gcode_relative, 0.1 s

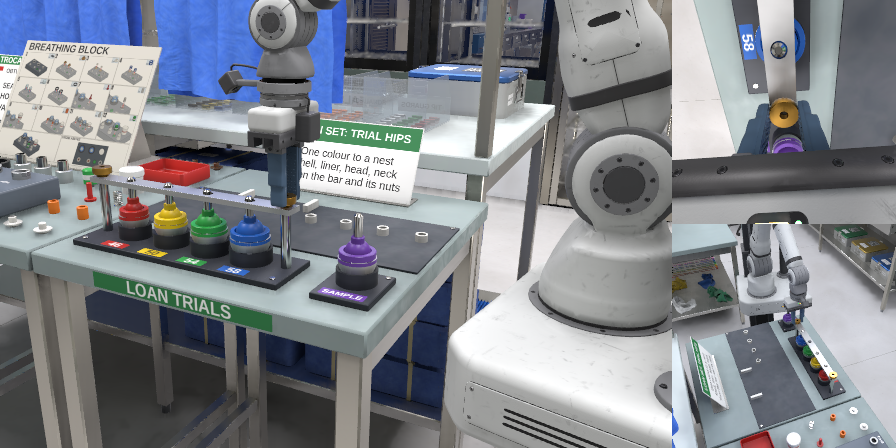R 455 114 113, 0 0 -100, 21 -98 0, 27. Camera -105 752 359, 57 -76 -32, -80 -60 2

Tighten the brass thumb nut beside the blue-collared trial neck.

G91 G1 X0.0 Y0.0 Z0.0 A0.0 B0.0 C-10.7 S17.3
